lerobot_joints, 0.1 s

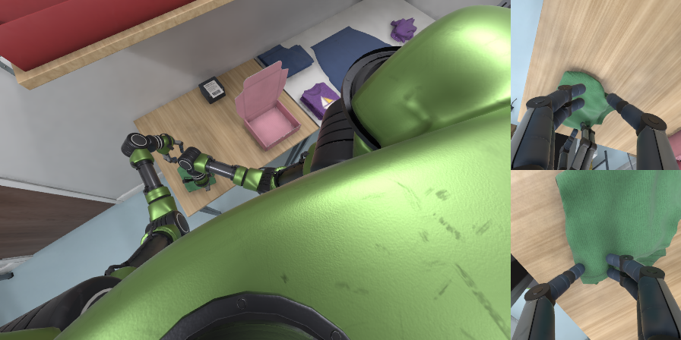R joints -37 9 83 24 -107 57, 409 51 837, 20 -5 -98, 94 -28 20, 30, tips 0 -25 145, 12 23 147, -12 23 147. L joints -5 16 82 39 -80 122, 578 99 903, -8 -9 -99, 44 -90 4, 30, tips 0 24 145, 12 -23 147, -12 -23 147. Torso joints 723. Base. Camera 77 -29 1700, 26 -18 -95, -56 -83 0
{"right_j1.pos": -36.9, "right_j2.pos": 8.5, "right_j3.pos": 83.0, "right_j4.pos": 23.7, "right_j5.pos": -107.1, "right_j6.pos": 57.0, "right_grip.pos": 24, "right_thumb_x.pos": 0.0, "right_thumb_y.pos": -24.6, "right_thumb_z.pos": 145.4, "right_index_x.pos": 11.5, "right_index_y.pos": 22.6, "right_index_z.pos": 147.0, "right_middle_x.pos": -11.5, "right_middle_y.pos": 23.0, "right_middle_z.pos": 146.6, "left_j1.pos": -4.7, "left_j2.pos": 16.0, "left_j3.pos": 81.6, "left_j4.pos": 39.2, "left_j5.pos": -80.0, "left_j6.pos": 121.8, "left_grip.pos": 24, "left_thumb_x.pos": 0.0, "left_thumb_y.pos": 24.1, "left_thumb_z.pos": 145.5, "left_index_x.pos": 11.5, "left_index_y.pos": -22.8, "left_index_z.pos": 146.7, "left_middle_x.pos": -11.5, "left_middle_y.pos": -23.3, "left_middle_z.pos": 146.5, "t1.pos": 723.1, "forward.pos": 0.0, "left.pos": 0.0, "turn_left.pos": 0.0}

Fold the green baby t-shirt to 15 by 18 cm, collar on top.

{"right_j1.pos": -36.9, "right_j2.pos": 9.1, "right_j3.pos": 81.0, "right_j4.pos": 24.0, "right_j5.pos": -105.6, "right_j6.pos": 58.1, "right_grip.pos": 24, "right_thumb_x.pos": 0.0, "right_thumb_y.pos": -24.4, "right_thumb_z.pos": 145.3, "right_index_x.pos": 11.5, "right_index_y.pos": 22.5, "right_index_z.pos": 147.1, "right_middle_x.pos": -11.5, "right_middle_y.pos": 22.9, "right_middle_z.pos": 147.1, "left_j1.pos": -1.8, "left_j2.pos": 15.3, "left_j3.pos": 82.3, "left_j4.pos": 41.4, "left_j5.pos": -80.8, "left_j6.pos": 119.0, "left_grip.pos": 24, "left_thumb_x.pos": 0.0, "left_thumb_y.pos": 24.6, "left_thumb_z.pos": 145.6, "left_index_x.pos": 11.5, "left_index_y.pos": -22.7, "left_index_z.pos": 146.6, "left_middle_x.pos": -11.5, "left_middle_y.pos": -23.6, "left_middle_z.pos": 147.0, "t1.pos": 723.1, "forward.pos": 0.0, "left.pos": 0.0, "turn_left.pos": 0.0}
